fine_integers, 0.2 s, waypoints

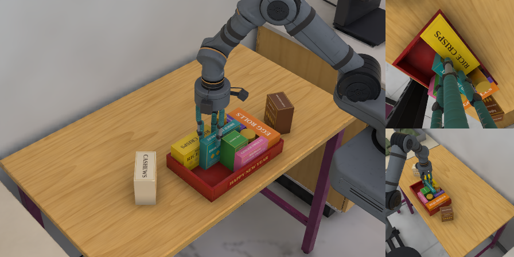R 532 202 107, -1 -1 -100, 100 1 -1, 41. Base. Camera -321 1092 1216, 54 -52 -66, -68 -73 2
53215,20209,10733,22100,22282,-268,4148,0,0,0

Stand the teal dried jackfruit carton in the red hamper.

53227,20209,10633,22096,22280,-267,5967,0,-16,0
